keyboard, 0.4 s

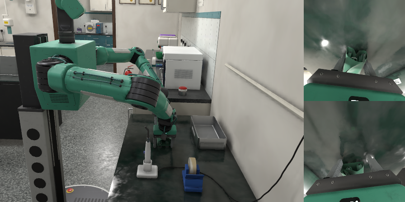R 75 637 1166, -2 95 30, -100 0 -6, 78. L 74 646 1413, 2 91 -40, 100 0 6, 53. Base. Camera 1421, 1 32 95, 100 -3 0

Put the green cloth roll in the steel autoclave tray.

R> d6 f2 w15 z29 L> x14
